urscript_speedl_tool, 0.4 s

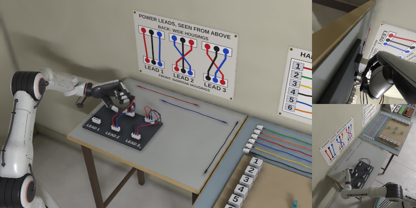R -186 1201 1404, 68 35 -65, 71 -6 71, 0, tips 21 56 155, 28 75 158, 9 64 88, -14 61 79, -31 60 72. Base. Camera 2030, -4 64 77, 100 6 0

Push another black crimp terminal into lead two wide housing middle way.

speedl(in_tool([-0.004, 0.001, -0.002, 0.00, 0.00, 0.00]), a=5)
rq_move(255)
set_thumb([-0.002, -0.013, 0.000])
set_index([-0.002, 0.011, 0.000])
set_middle([0.000, 0.000, 0.000])
set_ring([0.000, 0.000, 0.000])
set_little([0.000, 0.000, 0.000])
set_base([0.000, 0.000, 0.000])
